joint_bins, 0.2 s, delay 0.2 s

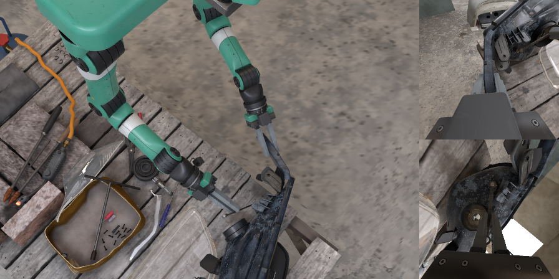R joints -3 -13 89 36 -17 20, 394 -138 966, 86 22 -46, 26 58 77, 8. L joints -18 -15 98 3 -33 -1, 348 81 947, 72 -26 -65, -31 -95 3, 22. Torso joints 474. Base. Camera 650 -521 2559, -26 28 -92, 72 70 1

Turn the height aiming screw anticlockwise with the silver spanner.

116 130 136 86 117 155 0 128 128 128 128 128 128 40 128 128 128 128
